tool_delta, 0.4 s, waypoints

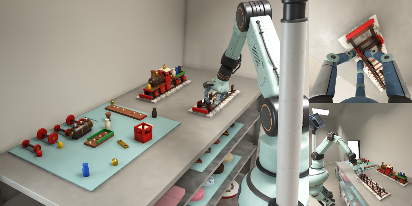R 290 625 1494, -22 95 24, 6 -23 97, 25, tips 0 -20 147, 18 10 146, -18 10 146. Base. Camera 683, 0 39 92, 100 -1 0

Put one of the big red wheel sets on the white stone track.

R515502475500500500507t500497500i503502500m497502500 B500500500
